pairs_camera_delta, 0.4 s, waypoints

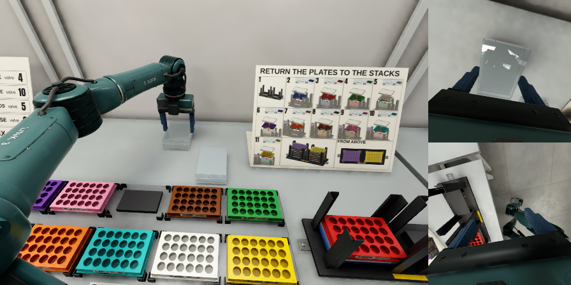R 431 193 189, -1 78 62, -4 62 -78, 104. L -125 -52 706, -2 79 62, 100 6 -5, 85. Base. Head 21 39. Camera 441, 0 -78 -62

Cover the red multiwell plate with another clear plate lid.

R: position x=+0 y=+0 z=+0 | L: position x=+36 y=-16 z=-56 rotation rx=+0.1 ry=-7.7 rz=-5.8 grip=-9 | base forward=+0 left=+0 turn_left=+0.0
